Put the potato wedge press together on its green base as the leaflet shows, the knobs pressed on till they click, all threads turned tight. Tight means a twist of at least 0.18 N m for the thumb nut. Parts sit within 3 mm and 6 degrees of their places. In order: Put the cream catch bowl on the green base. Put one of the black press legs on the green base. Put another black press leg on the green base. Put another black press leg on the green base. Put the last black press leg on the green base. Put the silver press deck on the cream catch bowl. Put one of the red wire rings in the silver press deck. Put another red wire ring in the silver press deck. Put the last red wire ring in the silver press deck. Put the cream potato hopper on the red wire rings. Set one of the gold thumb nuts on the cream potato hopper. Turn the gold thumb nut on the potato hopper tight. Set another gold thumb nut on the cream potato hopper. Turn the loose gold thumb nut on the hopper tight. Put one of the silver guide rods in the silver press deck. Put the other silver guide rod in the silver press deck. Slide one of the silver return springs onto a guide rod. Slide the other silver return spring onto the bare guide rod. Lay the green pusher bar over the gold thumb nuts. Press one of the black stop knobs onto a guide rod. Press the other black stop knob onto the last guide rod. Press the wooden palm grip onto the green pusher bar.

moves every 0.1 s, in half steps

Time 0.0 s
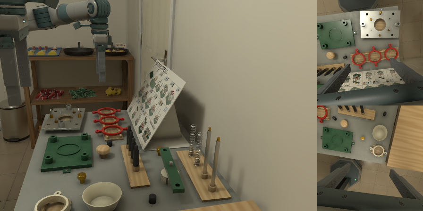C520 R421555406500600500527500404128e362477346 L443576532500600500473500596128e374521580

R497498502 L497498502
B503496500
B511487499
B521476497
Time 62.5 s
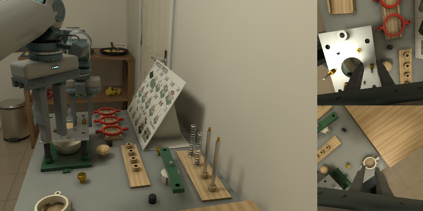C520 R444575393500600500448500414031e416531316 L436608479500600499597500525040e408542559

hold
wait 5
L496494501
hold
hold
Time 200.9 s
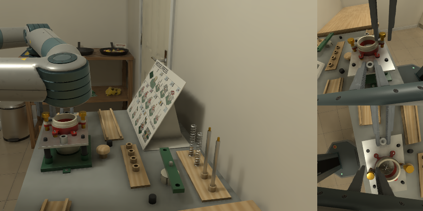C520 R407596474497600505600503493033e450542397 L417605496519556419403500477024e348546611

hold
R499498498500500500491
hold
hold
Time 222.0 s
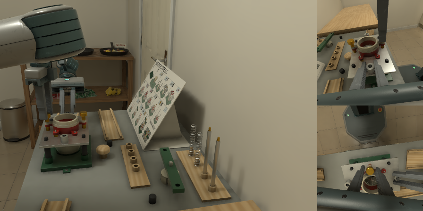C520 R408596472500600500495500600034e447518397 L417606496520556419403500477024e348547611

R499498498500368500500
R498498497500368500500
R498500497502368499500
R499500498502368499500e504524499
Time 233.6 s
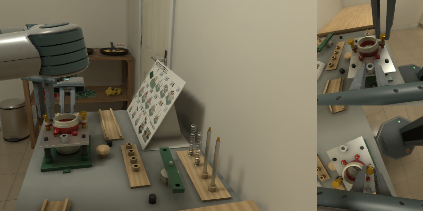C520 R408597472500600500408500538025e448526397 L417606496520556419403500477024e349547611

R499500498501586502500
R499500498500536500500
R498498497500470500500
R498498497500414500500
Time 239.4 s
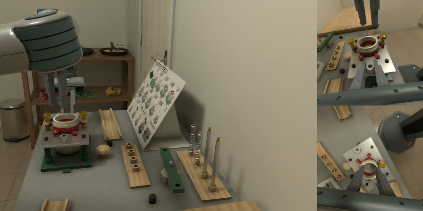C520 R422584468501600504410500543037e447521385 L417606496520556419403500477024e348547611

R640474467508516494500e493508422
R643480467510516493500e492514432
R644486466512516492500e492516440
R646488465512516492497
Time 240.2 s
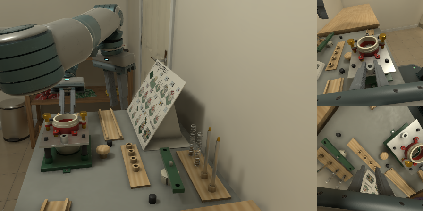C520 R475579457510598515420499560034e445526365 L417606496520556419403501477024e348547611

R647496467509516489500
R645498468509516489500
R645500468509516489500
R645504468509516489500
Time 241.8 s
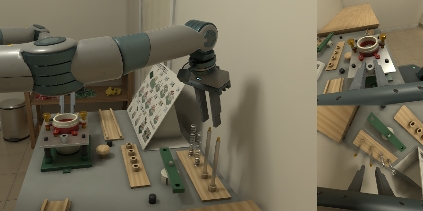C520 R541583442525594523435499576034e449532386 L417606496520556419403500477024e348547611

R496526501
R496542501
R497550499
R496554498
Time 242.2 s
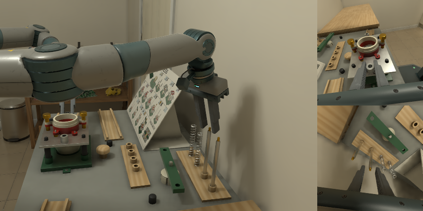C520 R541588442525594522434500575034e449536385 L417606496520556419403500477024e348547611

R496554498
R496544498
R497534499
hold
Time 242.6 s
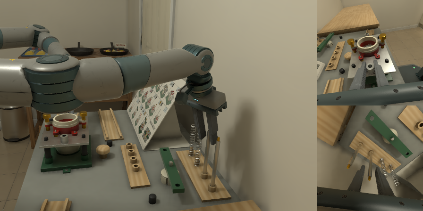C520 R541598442525594522434500575034e449540384 L417606496520556419403500477024e348547611

R497506499
hold
R496500498502500499466
hold
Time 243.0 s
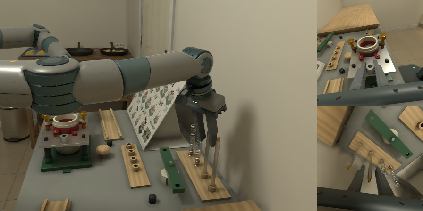C520 R541599442526594523434500575026e449541384 L417606496520556419403501477024e348547611

R498498497
hold
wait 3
R497498499
hold
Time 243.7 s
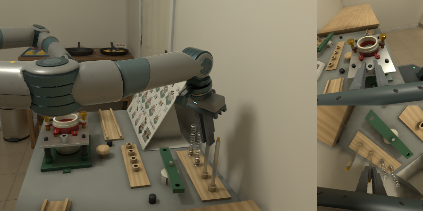C520 R541599442526594523434500575011e449541383 L417606496520556419403501477024e348547611

R496496501
hold
hold
hold
R499474498
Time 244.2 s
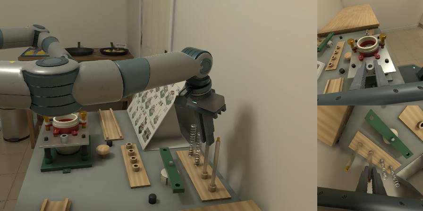C520 R540599442526594523434500575011e449541383 L417606496520556419403500477024e348547611

R494450499
R481422501
R460408501
R429408503
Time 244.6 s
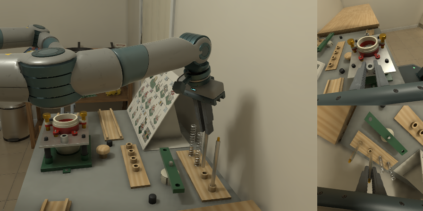C520 R538588443526594523434500575011e449535381 L417606496520556419403500477024e348547611

R401418505e483452426
R379432508e480458422
R368442509e479466427
R361452510
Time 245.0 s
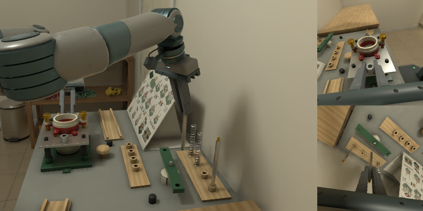C520 R519575444527594523434501575011e445527365 L417606496520556419403500477024e348547611

R359458510
R356464509
R354468511499498503500
R354472511
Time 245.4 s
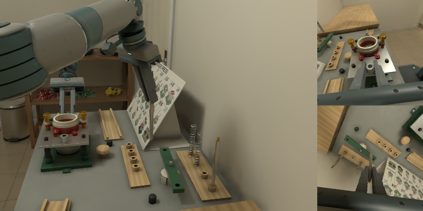C520 R497569446527594523434501575011e441524355 L417606496520556419403500477024e348547611

R354474511
R353478512e486474480
R353480512e488468489
R353484512
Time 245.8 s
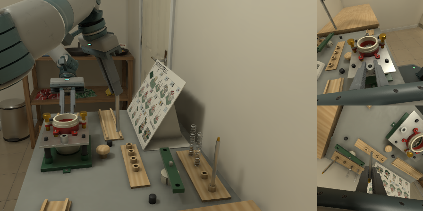C520 R468564448527594523434501575011e438519350 L417606496520556419403500477024e348547611

R353486512
R353488512
R355492512501498502500
R373504510e501470526
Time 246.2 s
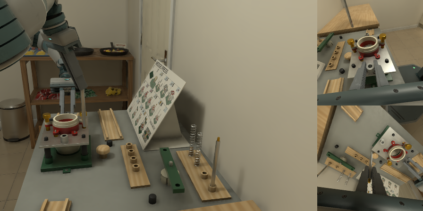C520 R442562450527594523434501575011e437513352 L417606496520556419403500477024e348547611

R398518507
R435532504
R468540503
R490532500
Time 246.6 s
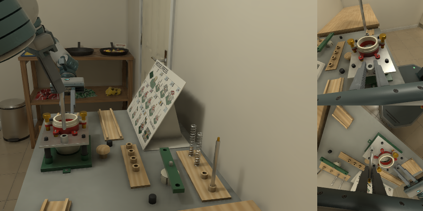C520 R428567452526594523433500574011e438511356 L417606496520556419403500477024e349547611

R497518499
R499504498
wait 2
R498498497
R498502497500502500500
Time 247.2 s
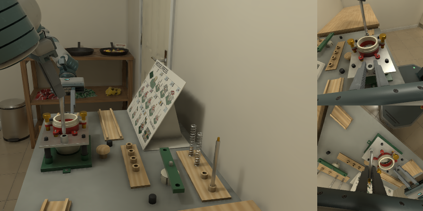C520 R428570452526594523433500574011e438513356 L417606496520556419403500477024e348547611

R499506496
R499508496
R498508497
R498508497
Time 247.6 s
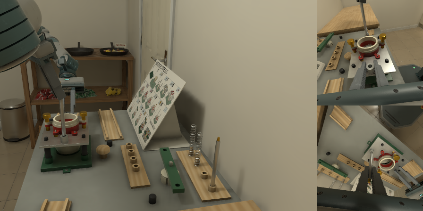C520 R428571451526594523434500575011e439514356 L417606496520556419403500477024e348547611

R499510498
R499510498
R499510498
R497510499
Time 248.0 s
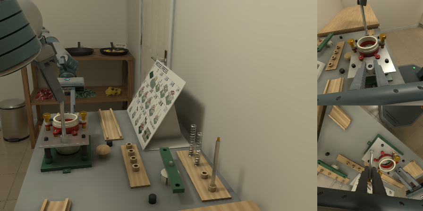C520 R428574451526594523434500575011e439515356 L417606496520556419403500477024e348547611

R497510499
R499510498
R499508498
R498508497
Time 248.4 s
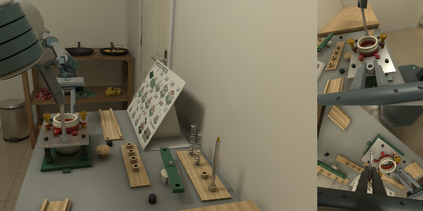C520 R428576451526594523434500575011e440517356 L417606496520556419403500477024e348547611

R496508498
hold
hold
R499498498
hold
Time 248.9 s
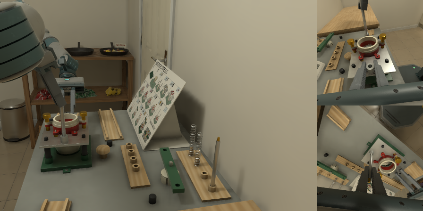C520 R428577451526594523434500575011e440517356 L417606496520556419403500477024e348547611

hold
hold
R499498498500500500513
hold
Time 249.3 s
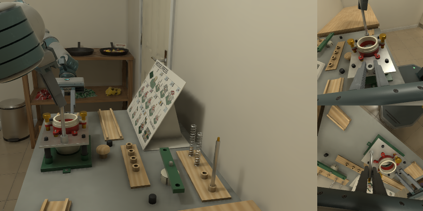C520 R428577451526594523434500575024e440517356 L417606496520556419403500477024e348547611

hold
hold
hold
hold
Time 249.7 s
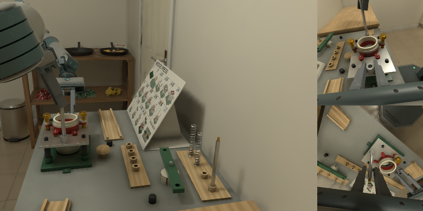C520 R428577451526594523434500575024e440517356 L417606496520556419403500477024e348547611

R497496499
R497478499
R499454498e489470495
R498434497e484456494
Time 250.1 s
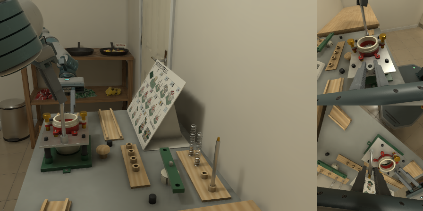C520 R428572451526594523434500575024e439515356 L417606496520556419403500477024e348547611

R502424496
R524424493500502500500
R554430487500504500500
R592452478500506500500
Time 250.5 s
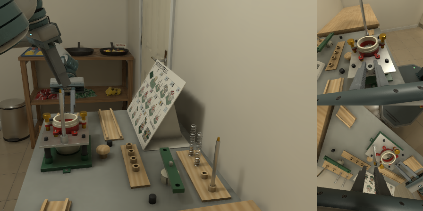C520 R434559450526594522435500576024e436509354 L417606496520556419403500477024e349547611

R623476471500508500500
R640500467500508500500e497534468
R646512465501510497503e500536476
R646518465501510497500
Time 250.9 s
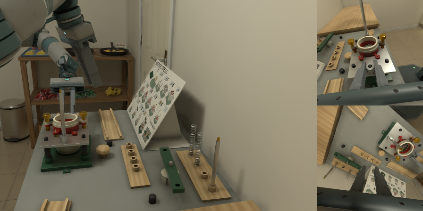C520 R456558445526594521438499578027e435514348 L417606496520556419403501477024e348547611

R646524465501510497500
R645528468501510497500
R645532468501512497503
R644534469501512497500
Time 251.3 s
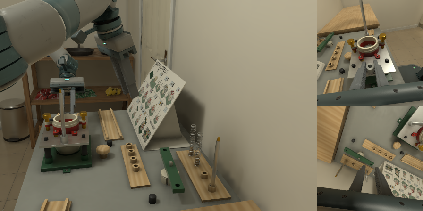C520 R485564439527594520444499583030e437520348 L417606496520556419403500477024e348547611

R644534469498512497500e519522531
R643536467498510497500e521522537
R643536467499510496500e523518547
R643542467501510497500
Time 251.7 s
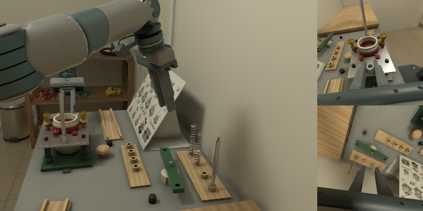C520 R511570433528594517449499586030e441524354 L417606496520556419403500477024e348547611

R644542469501510497500
R638544471499510496500
R632546472499508496500
R606542478
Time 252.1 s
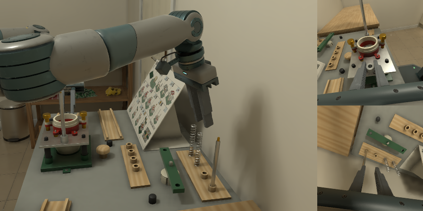C520 R536578427529594516454499589030e446529367 L417606496520556419403500477024e348547611

R579536484
R545522491
hold
R503502498
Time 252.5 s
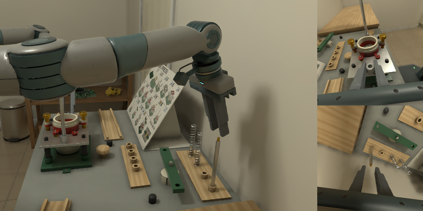C520 R544582426530594516454500589030e448531377 L417606496520556419403500477024e348547611

hold
hold
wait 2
R498500501
hold
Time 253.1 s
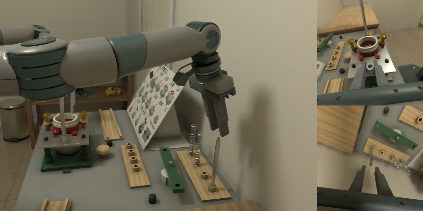C520 R544583426531594516454500589030e448531377 L417606496520556419403500477024e348547611

hold
hold
R494510499
R494526499500502500500
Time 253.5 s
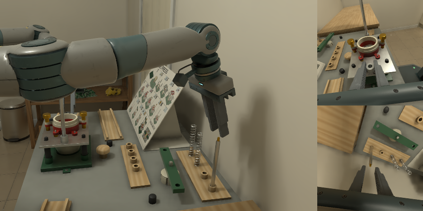C520 R544584426531594516454500589030e448532377 L417606496520556419403500477024e348547611

R493542497
R496550498
R496554498
R499554498
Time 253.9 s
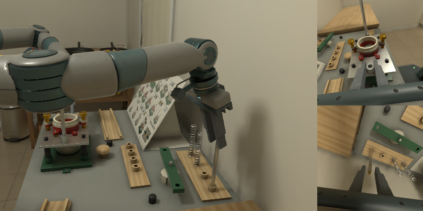C520 R544593426531594515455500589030e448536375 L417606496520556419403500477024e348547611

R499544498
R497534499
R497518499500500500500
hold
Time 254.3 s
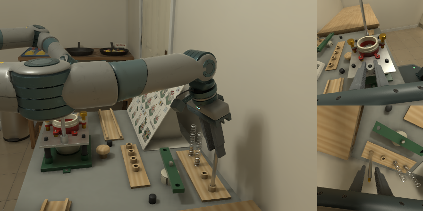C520 R544599426531594515455500589030e448540374 L417606496520556419403500477024e348547611

hold
R497498499500500500470
hold
hold
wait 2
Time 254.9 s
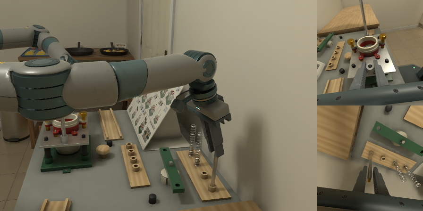C520 R544599426531594515455500589011e448540375 L417606496520556419403500477024e348547611

hold
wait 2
R496476498
R494450499500498500500
R485418506500494500500
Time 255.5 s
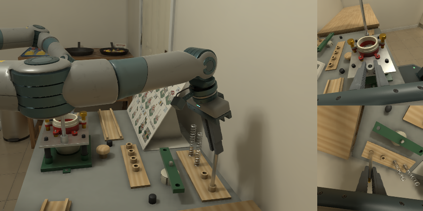C520 R544596426530594515455500589011e448538375 L417606496520556419403500477024e348547611

R470402516500486500500
R444394531500480500500
R420398543500474500500
R399410555500470500500
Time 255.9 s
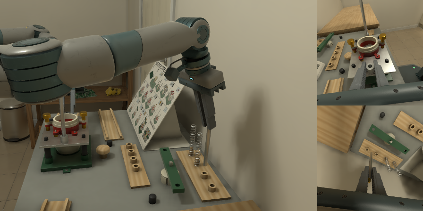C520 R537581430529594518447501585011e446530371 L417606496520556419403500477024e348547611

R389422562501468502500
R383432566501466502500
R377438568501466502500
R375446569501464502500
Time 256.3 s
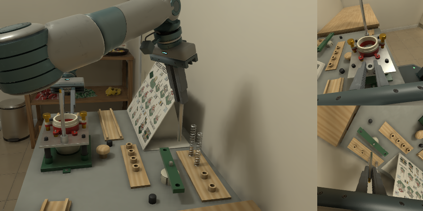C520 R515566443525594523430501571011e444524365 L417606496520556419403500477024e348547611

R372450569501462502500
R372456571501462502500e496478501
R370460572501462502500e498476511
R370464572501462502500
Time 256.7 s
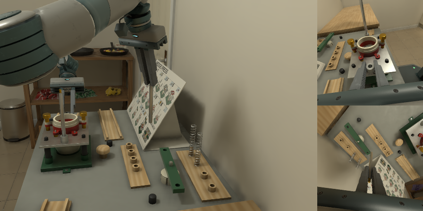C520 R496558454520594528417501555011e443520364 L417606496520556419403500477024e348547611

R369468571501460502500
R367472572501460502500
R367474572501462502500
R367478572501462502500
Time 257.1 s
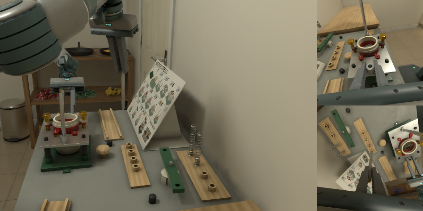C520 R470553469511594532405501531011e443516368 L417606496520556419403500477024e348547611

R367482572500464500500
R366488573499464503500
R367494572501466502500
R366502570501466502500e505486567
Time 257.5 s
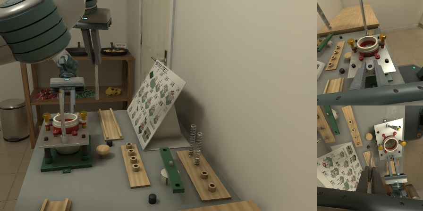C520 R449550480504594533401500512011e444513379 L417606496520556419403500477024e348547611

R368512569501468502500
R371526567500472500500
R382542562500476500500
R410560545501484502500
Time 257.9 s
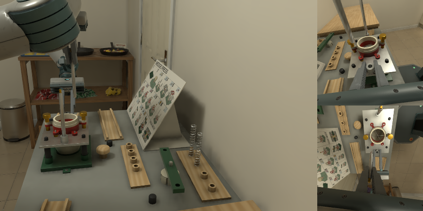C520 R423555495498594533400501491011e445512392 L417606496520556419403500477024e349547611

R442572528
R472570512
R487558502
R496534498
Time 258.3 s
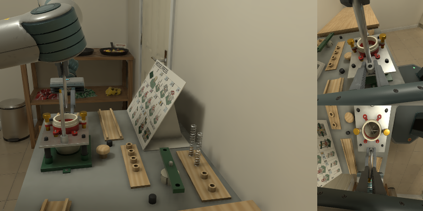C520 R416567499496594534401500488011e447518397 L417606496520556419403500477024e349547611

R498514497
hold
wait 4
R501498497
R501498494
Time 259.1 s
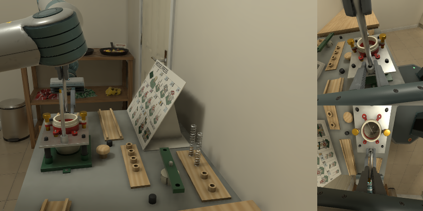C520 R416570499496594534401500488011e447520397 L417606496520556419403500477024e349547611

hold
hold
hold
hold
R500500500499500498500
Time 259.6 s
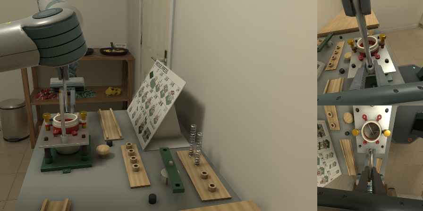C520 R416570498496594534401500488011e447520397 L417606496520556419403500477024e349547611

R500502500
R500506500
R499508498
R499510498
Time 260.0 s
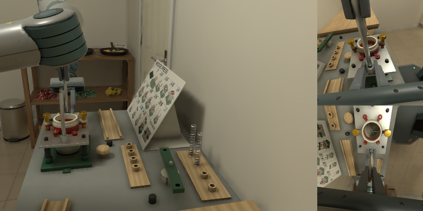C520 R416571499496594533401500488011e447520397 L417606496520556419403500477024e349547611

R499510498
R498510497
R498510497
R498508497
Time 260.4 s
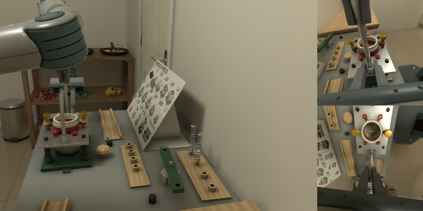C520 R416573499496594534401500488011e448522397 L417606496520556419403500477024e349547611

R498508497
R498508497
R499510498
R499510498
